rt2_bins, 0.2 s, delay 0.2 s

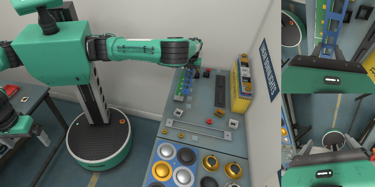R 577 39 1115, 0 0 -100, 0 -100 0, 110. L 26 716 887, 1 0 -100, 34 94 1, 45. Base. Camera 880 430 1633, -69 -2 -72, 3 100 -6

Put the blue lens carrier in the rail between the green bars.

0 128 128 128 128 128 128 0 127 124 124 128 128 128 162 128 128 128
